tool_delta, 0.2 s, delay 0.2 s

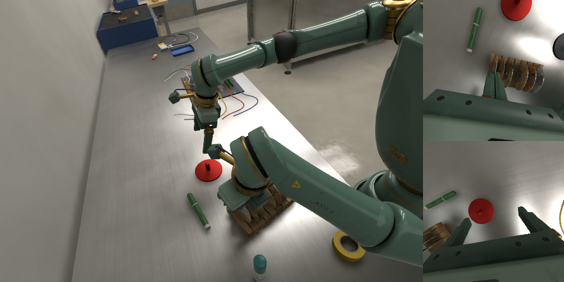R -98 456 506, -25 96 -9, -29 1 96, 104. L 3 459 272, -15 97 20, 83 1 56, 0. Camera 560, -10 68 73, 99 14 0

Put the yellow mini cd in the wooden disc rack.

R500500500 L497500510500500500499
